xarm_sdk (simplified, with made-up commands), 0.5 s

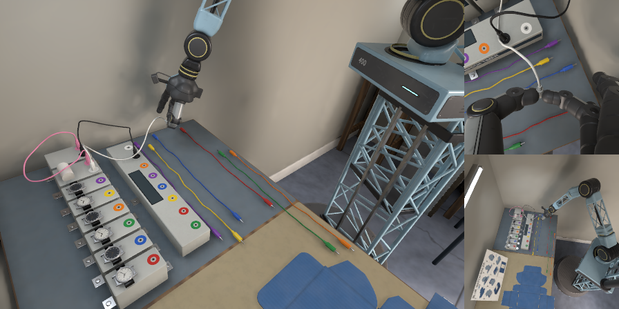R 755 -163 105, 35 6 -94, 3 -100 -5, 3, tips 0 -16 159, 30 95 176, 0 10 160, -30 95 176. Base. Camera 756 662 612, -22 -76 -61, -97 21 9
arm.set_servo_cartesian([754.7, -162.8, 104.8, -176.7, -20.4, 0.6])
arm.set_gripper_position(19)
arm.move_thumb(0.0, -16.3, 159.4)
arm.move_index(30.3, 94.7, 176.0)
arm.move_middle(0.0, 10.5, 160.1)
arm.move_ring(-30.3, 95.1, 176.2)
base.move(0.0, 0.0, 0.0)

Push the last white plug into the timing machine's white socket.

arm.set_servo_cartesian([781.2, -153.9, 119.5, -174.6, -44.2, -20.5])
arm.set_gripper_position(0)
arm.move_thumb(0.0, 5.8, 142.4)
arm.move_index(30.3, 94.1, 176.2)
arm.move_middle(0.0, -20.2, 135.9)
arm.move_ring(-30.3, 94.7, 176.4)
base.move(-0.2, 0.0, 0.0)
